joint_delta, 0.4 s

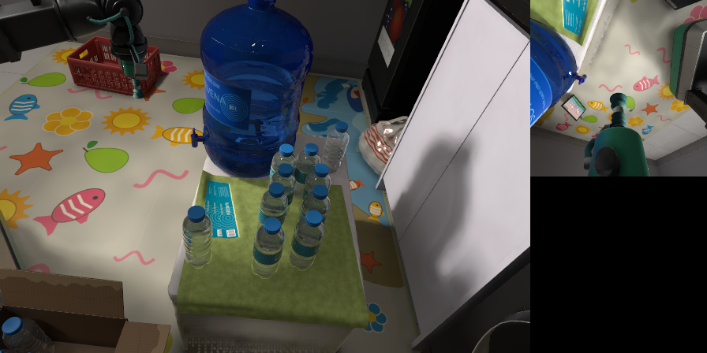R joints -72 100 123 73 0 -100 72, 260 631 680, 0 0 -100, 0 -100 0, 40. Torso joints 246. Camera 922 377 1119, -49 51 -70, 65 75 10

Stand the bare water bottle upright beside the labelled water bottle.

R569492509510500508431500
